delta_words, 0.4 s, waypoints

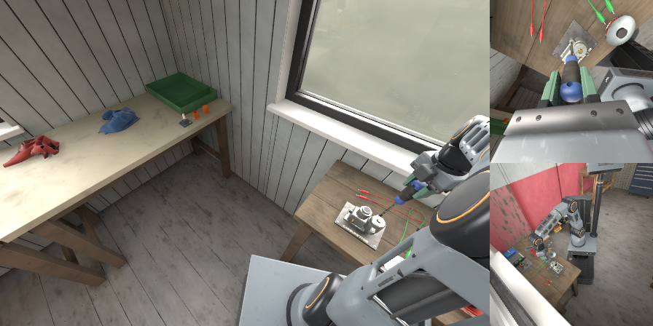R 483 433 283, 0 100 1, 10 1 -99, 31. Base. Head 12 49. Camera 1476, 0 75 66, 100 0 0

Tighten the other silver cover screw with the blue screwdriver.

R down 4 close 9 B500500500
